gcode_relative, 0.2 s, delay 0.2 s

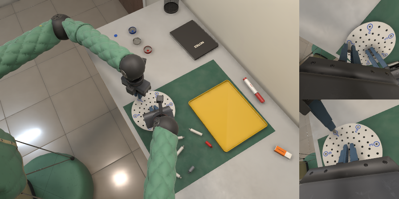R 767 -129 24, 13 70 -70, 98 -18 0, 7. L 739 -50 54, 0 0 -100, 45 -89 0, 11. Camera 597 -501 934, 18 41 -89, 87 -49 -6

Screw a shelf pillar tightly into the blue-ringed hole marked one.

T1 G91 G1 X0.0 Y0.0 Z0.0 A0.0 B0.0 C0.0 S8.7
T2 G91 G1 X-0.1 Y0.0 Z0.9 A0.0 B0.0 C-23.7 S0.0
